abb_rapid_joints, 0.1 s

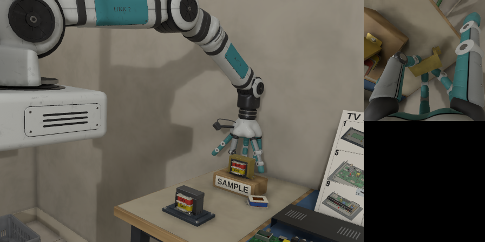R joints 1 72 50 0 58 8, 773 -15 54, 0 1 -100, 99 -17 0, 31, tips 0 -24 147, 105 -34 136, 14 21 146, -11 17 145, -104 -34 136. Torso joints 749. Base. Camera -153 -565 360, 73 66 -17, 68 -73 6
MoveAbsJ [1.4,71.8,50.4,0.4,57.8,8.2], vmax, fine, tool0;
g_MoveTo 30.6;
Set_thumb [0.0,-24.4,146.5];
Set_index [104.8,-34.3,136.3];
Set_middle [13.8,20.9,146.4];
Set_ring [-10.8,17.3,145.3];
Set_little [-104.3,-33.7,136.3];
Set_torso [749.1];
Set_base [0.0,0.0,0.0];

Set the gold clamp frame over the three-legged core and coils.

g_MoveTo 15.7;
Set_thumb [0.0,-11.7,140.4];
Set_index [100.4,-32.8,139.4];
Set_middle [8.8,10.8,141.7];
Set_ring [-7.8,9.8,141.6];
Set_little [-98.3,-31.8,140.3];
